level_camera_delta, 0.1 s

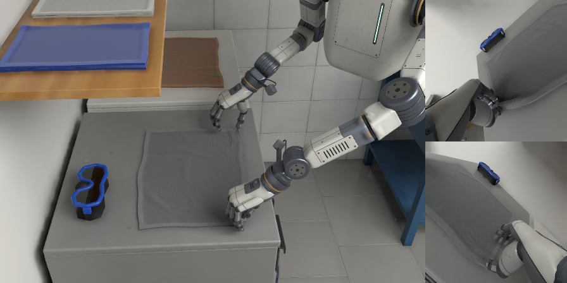R 50 856 1223, -6 100 -2, -97 -6 -23, 45, tips 15 17 124, 21 78 125, 4 78 125, -12 77 122, -29 76 110. L 69 875 844, -7 100 -1, 100 7 5, 0, tips 17 -42 122, 21 -56 126, 3 -50 124, -12 -47 122, -28 -49 109. Camera 891, 0 60 80, 100 0 0

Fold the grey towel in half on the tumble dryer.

R500493499500500500506t500497500i500502500m500502500r500503500l501506499 L502505499500500499500t504464479i497529486m501508496r500500500l500500500
